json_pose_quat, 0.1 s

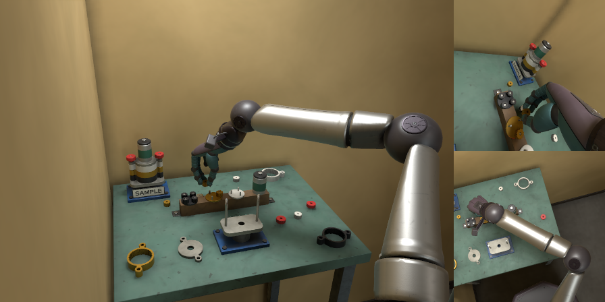R 655 57 83, 0 -1 -100, 89 46 -1, 9, tips 15 35 124, 24 58 125, 6 58 125, -10 41 57, -21 41 52. Base. Camera -135 406 585, 80 -42 -43, -45 -89 2
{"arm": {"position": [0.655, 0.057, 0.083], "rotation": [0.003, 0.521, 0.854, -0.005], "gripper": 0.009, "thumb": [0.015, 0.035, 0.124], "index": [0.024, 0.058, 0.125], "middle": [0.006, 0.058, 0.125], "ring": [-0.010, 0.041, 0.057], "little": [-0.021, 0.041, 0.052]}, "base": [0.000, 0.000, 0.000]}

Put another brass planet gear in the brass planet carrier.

{"arm": {"position": [0.621, 0.053, 0.078], "rotation": [0.002, 0.425, 0.905, 0.000], "gripper": 0.000, "thumb": [0.016, 0.046, 0.121], "index": [0.023, 0.053, 0.124], "middle": [0.006, 0.053, 0.123], "ring": [-0.011, 0.042, 0.056], "little": [-0.021, 0.042, 0.051]}}
